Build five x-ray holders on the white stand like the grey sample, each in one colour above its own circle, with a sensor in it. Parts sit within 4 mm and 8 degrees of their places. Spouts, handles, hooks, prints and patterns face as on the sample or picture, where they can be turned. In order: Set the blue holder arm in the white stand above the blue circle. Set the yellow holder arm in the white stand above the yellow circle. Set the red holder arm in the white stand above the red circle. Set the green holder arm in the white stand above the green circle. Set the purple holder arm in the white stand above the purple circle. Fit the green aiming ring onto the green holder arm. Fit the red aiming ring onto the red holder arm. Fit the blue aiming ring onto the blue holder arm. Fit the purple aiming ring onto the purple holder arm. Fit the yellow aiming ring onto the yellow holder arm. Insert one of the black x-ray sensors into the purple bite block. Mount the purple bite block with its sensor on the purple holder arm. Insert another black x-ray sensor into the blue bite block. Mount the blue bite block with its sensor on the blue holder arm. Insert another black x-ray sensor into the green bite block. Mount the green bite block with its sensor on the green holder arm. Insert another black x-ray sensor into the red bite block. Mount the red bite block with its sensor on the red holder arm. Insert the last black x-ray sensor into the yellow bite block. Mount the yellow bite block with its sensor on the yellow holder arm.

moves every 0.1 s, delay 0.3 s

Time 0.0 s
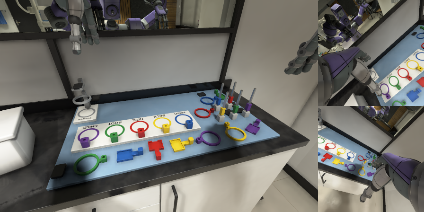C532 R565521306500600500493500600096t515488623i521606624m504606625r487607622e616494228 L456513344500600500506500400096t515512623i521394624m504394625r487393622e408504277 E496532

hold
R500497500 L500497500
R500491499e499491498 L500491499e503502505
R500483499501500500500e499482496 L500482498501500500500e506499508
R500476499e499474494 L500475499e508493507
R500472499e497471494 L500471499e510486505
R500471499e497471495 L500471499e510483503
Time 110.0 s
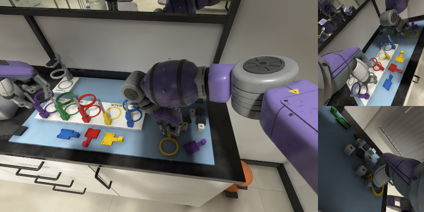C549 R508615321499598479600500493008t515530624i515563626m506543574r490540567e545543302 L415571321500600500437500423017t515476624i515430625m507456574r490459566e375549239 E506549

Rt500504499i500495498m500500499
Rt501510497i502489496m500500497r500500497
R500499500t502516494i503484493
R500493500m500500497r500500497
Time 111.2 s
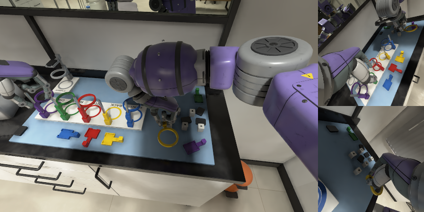C549 R501597323506598480596500529002t515533624i517558625m506544567r490541559e543533303 L415571321500600500437500423017t515476624i515430625m507456574r490459566e375549239 E506549

R477478503500466500500t503515495m500501498r500501499e495488500 L500500500
R476480503500466500500
R477481504500467500500
R477483504500467500500e502489499
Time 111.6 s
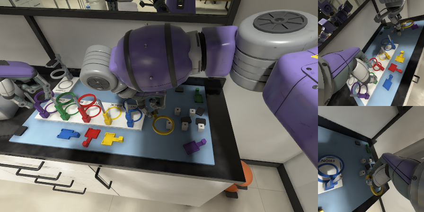C549 R492587324515598485571500570003t515534624i517558625m507544564r490542557e540526303 L415572321500600500437500423017t515476624i515430625m507456574r490459566e375549239 E506549

R477484504500466500500e506495500
R478485503500466500500
R478486503500466500500
R478487503500467500500e510502501
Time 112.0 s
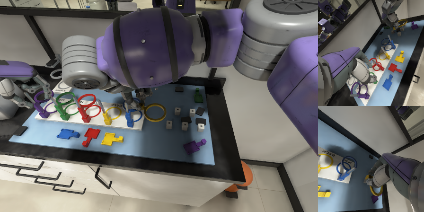C549 R483580326520598494530500595003t516533624i517558625m507545564r490542556e540521303 L415571321500600500437500423017t515476624i515430625m507456574r490459566e376549239 E506549

R478488503500466501500e512506501
R479491504499467501500e512502500
R479491504500466500500
R479493504500466500500
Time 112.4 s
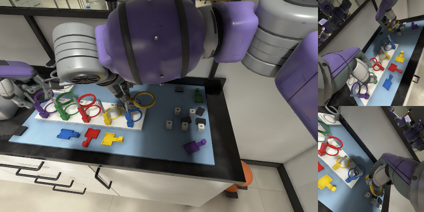C549 R473574328521598504482500598003t516533624i517558625m507545564r490542556e543521303 L415571321500600500437500423017t515476624i515430625m507456574r490459566e376549239 E506549

R478494503500466500500
R479495504500467501500
R478497504500466501500
R479500504500466500500
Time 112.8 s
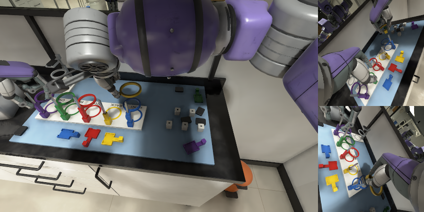C549 R464571330517598513439500579003t516533624i517558625m507545564r490542556e547521303 L415572321500600500437500423017t515476624i515430625m507456574r490459566e375549239 E506549

R480503504500467500500e497507501
R480509504500469501500
R483514503500473501500
R489517502500481500500
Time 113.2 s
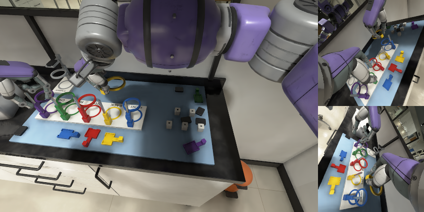C549 R455571332509598519409500541003t516533624i517558625m507545564r490542556e547523304 L415572321500600500437500423017t515476624i515430625m507456574r490459566e375549239 E506549

R495516501500490500500
R498511500
hold
hold
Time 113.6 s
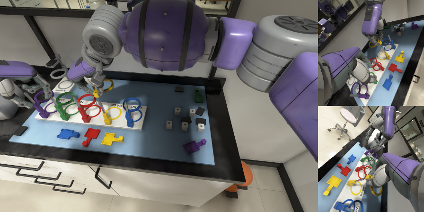C549 R450577332503598521401500515003t516533624i517558625m507545564r490542556e545529304 L415571321500600500437500423017t515476624i515430625m507456574r490459566e376549239 E506549

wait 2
R500501501
R500502501
R500504501
R500505500
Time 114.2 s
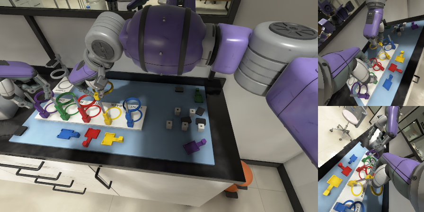C549 R450578332502598521401499514003t516533624i517558625m507545564r490542556e545530304 L415572321500600500437500423017t515476624i515430625m507456574r490459566e375549239 E506549

R500505500
R500505500
R500505500
R500505500
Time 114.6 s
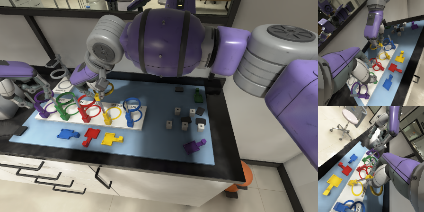C549 R450580333503598521401499514003t516533624i517558625m507545564r490542556e545531304 L415572321500600500437500423017t515476624i515430625m507456574r490459566e375549239 E506549

R500505500
R500505500
hold
hold
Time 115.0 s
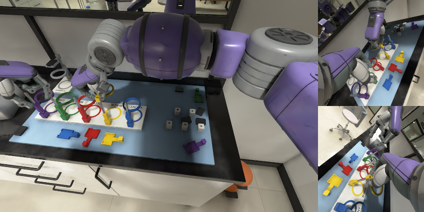C549 R449581333502598521401499514003t516533624i517558625m507545564r490542556e545532304 L415572321500600500437500423017t515476624i515430625m507456574r490459566e375549239 E506549

hold
R501507499505500499500
R501513498510500498500
R500516497514500497500e501513499
R500516497517501497500e499521498
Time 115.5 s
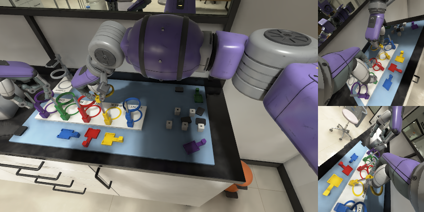C549 R449582333502598521401499514003t516533624i517558625m507545564r490542556e544532304 L415572321500600500437500423017t515476624i515430625m507456574r490459566e375549239 E506549

R499515497518501497500e499525497
R500515498519500497500e498527496
R500515498518500497500e497529495
R500516498518501497500t504516494m500500499r500501499e496532493
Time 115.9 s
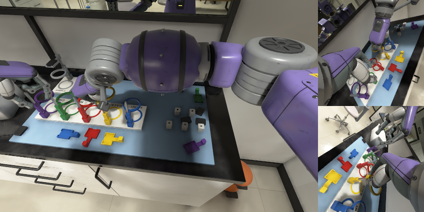C549 R449587333506591542401500515003t516534624i517558625m507545564r490542556e545539303 L415572321500600500437500423017t515476624i515430625m507456574r490459566e375549239 E506549

R500518498516501497500e496533491
R500520499514501497500e496533489
R501519500509501498500e498527490
R501517500e500521491
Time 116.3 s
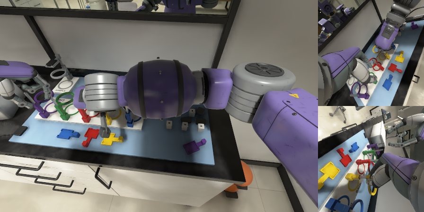C549 R449591332509578562401499515003t515534624i517558625m507545563r490543556e543551300 L415571321500600500437500423017t515476624i515430625m507456574r490459566e375549239 E506549

R501514501501500500500e501517493
R501511501e501514494
Re501509496
R501506501
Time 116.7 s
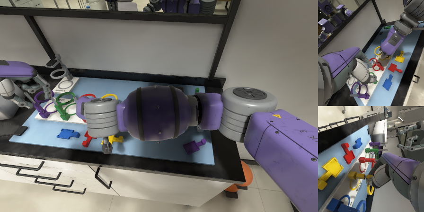C549 R449597332511570570401499516003t515534623i517558625m507545563r490543555e543560297 L415571321500600500437500423017t515476624i515430625m507456574r490459566e375549239 E506549

hold
hold
R501503501t504512497i502488496
R501501501t501504499i500496499
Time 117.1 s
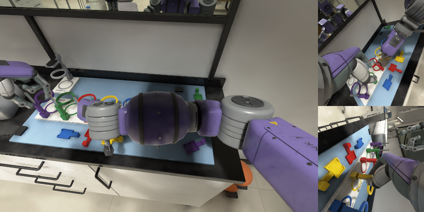C549 R449598332510570571401499515003t515534623i516558625m507545563r490543555e543562296 L415572321500600500437500423017t515476624i515430625m507456574r490459566e375549239 E506549

R501501502t500499500i500501500
R501500501t500499500i500501500
Rt500498500i500502500
R501499500t500498500i500502500
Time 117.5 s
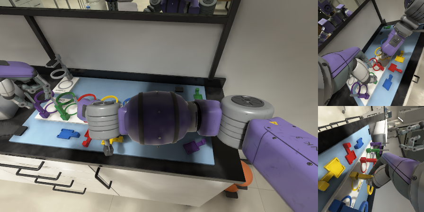C549 R449598332510570570401499515005t515532624i516559626m507545563r490543555e543561296 L415572321500600500437500423017t515476624i515430625m507456574r490459566e375549239 E506549

R500496496t500494500i499507500m500500502r500499502
R499489490t500497500i499504500r500498505
R500476482499502500500t500493501i499508500m500499507r500499505
R503465479497505500500t501489501i500511500m500499504r500499505
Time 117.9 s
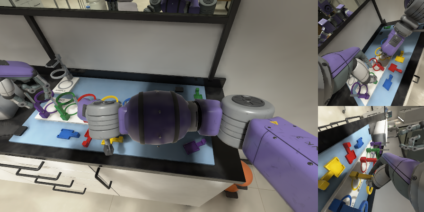C549 R449597332511570570401499516009t514529624i516562626m507545563r490543556e543561296 L415571321500600500437500423017t515476624i515430625m507456574r490459566e375549239 E506549

R513459488494511501500t501491501i500510500m500498505r500499505e498476509
R523460501492516502500m500500505r500499505e505461514
R531467514491519503500m500500505e513451515
R533476522490520504500e517460510
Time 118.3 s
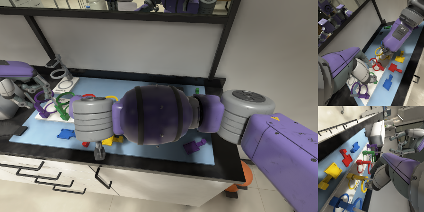C549 R452585325515573566403499523025t515519625i515574626m507543569r490541563e542556298 L415571321500600500437500423017t515476624i515430625m507456574r490459566e376549239 E506549

R538482530489522505500e520478505
R541487534489524506500e522493501
R546495539489526508500e524502499
R548499542489527509500e524504497
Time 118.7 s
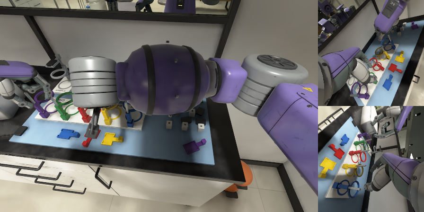C549 R466574332527583549413499549027t515517625i515576626m507543574r490541566e548541303 L415572321500600500437500423017t515476624i515430625m507456574r490459566e375549239 E506549

R549507544490527510500e523508495
R548511543492527511500e521509494
R548517543493526511500e520512494
R547522541494525512500e516516493
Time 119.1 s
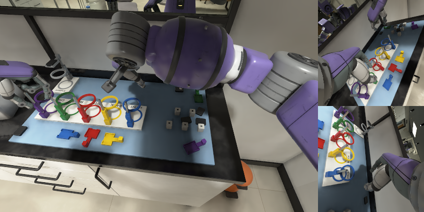C549 R485573348530592524437500578027t515517625i515576626m507543574r490541566e558542301 L415571321500600500437500423017t515476624i515430625m507456574r490459566e375549239 E506549

R545527540496524512500e512520492
R543530538498523511500
R541537536498522511500
R539539534499520510500
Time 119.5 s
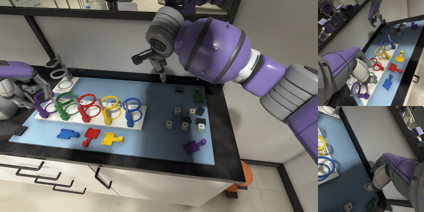C549 R504582365519598506470500595027t515517625i515576626m507543574r490541566e565548299 L415571321500600500437500423017t515476624i515430625m507456574r490459566e375549239 E506549

R535543529500518509500
R527543523501515507500
R516535515501509505500
R508525508501504502500
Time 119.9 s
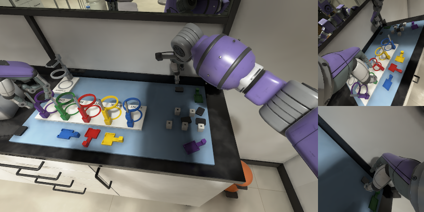C549 R518596377506600499495501600027t515517625i515576626m507543574r490541566e566554297 L415572321500600500437500423017t515476624i515430625m507456574r490459566e375549239 E506549

R501512503
R499504500501500500500
hold
hold
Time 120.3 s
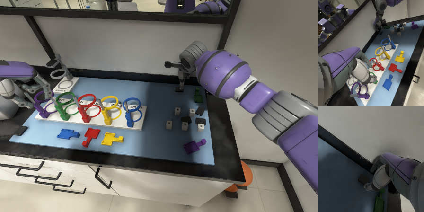C549 R524608383500600499507501600027t515517625i515576626m507543574r490541566e564559295 L415572321500600500437500423017t515476624i515430625m507456574r490459566e375549239 E506549

R499508501501500500500t500503500i500497500
R498516501t500507499i500495499r500500499
R497520500t500504500i500498500r500499500
R499515500501500500500t500505500i500495500
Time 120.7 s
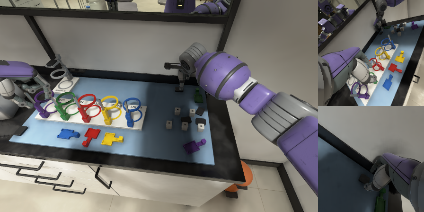C549 R524610383500600500507500600027t515518625i515576626m507543574r490541566e564560295 L415572321500600500437500423017t515476624i515430625m507456574r490459566e375549239 E506549

R500509500t500504500r500500501
Rt500505500i500495500
Rt500505500i500495500
Rt500506500i500495500
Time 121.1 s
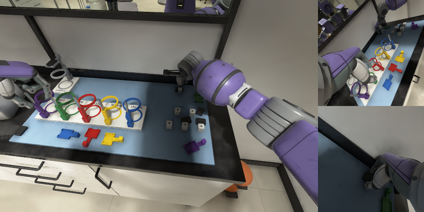C549 R524616383500600501507499600018t515524625i515570625m507543574r490540566e562563294 L415572321500600500437500423017t515476624i515430625m507456574r490459566e375549239 E506549

Rt500502500i500499500
Rt500507498i500496499m500500499r500500499
Rt500508498i500494498m500500497r500500497
Rt500509498i500493498
R500500500m500500497r500500497
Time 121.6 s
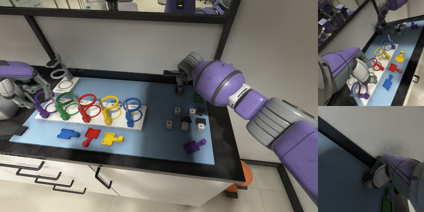C549 R523616383500600501507499600015t515525625i515567626m507543573r490540566e562563294 L415572321500600500437500423017t515476624i515430625m507456574r490459566e375549239 E506549

R500494500i501494499m500500497r500500497
R500487498500499500500m500500497r500500497e509494501
R501477485501497501500m500500497e525495495
R503473468502494502500r500501498
R505476450503491504500
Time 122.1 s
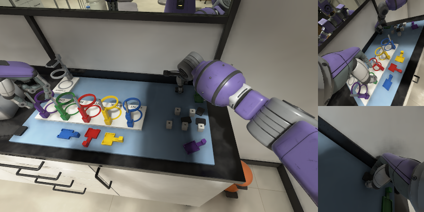C549 R523614383500600501507499600014t515526625i515567625m507544569r490540562e564562294 L415572321500600500437500423017t515476624i515430625m507456574r490459566e375549239 E506549

R505487439503489505500
R505495433503489506500e553511460
R505499432503488507500e549507458
R505503433502488506500e544504456
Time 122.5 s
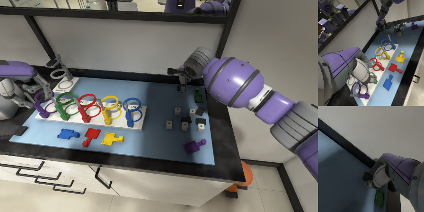C549 R525605368496600505498495600014t515526625i515567626m507544567r490541559e582564285 L415572321500600500437500423017t515476624i515430625m507456574r490459566e375549239 E506549

R505504433502488506500e541501453
R505505434502488507500e537497452
R505507434502488507500e535493450
R505509439501489506500
